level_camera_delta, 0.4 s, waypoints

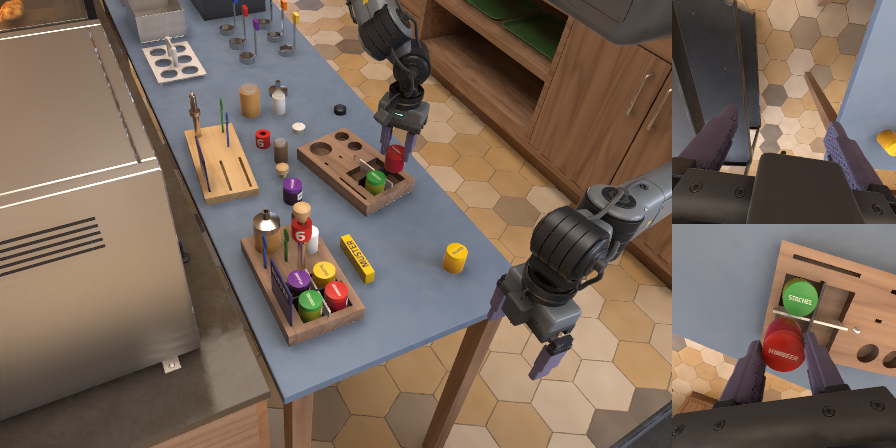R 168 730 950, -1 100 0, -91 0 42, 42. L 299 672 441, 0 100 0, -38 0 92, 94. Base. Camera 851, 4 71 70, 100 -5 0

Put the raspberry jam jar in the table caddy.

R500518512501490500490 L500499499500500500500 B500500500
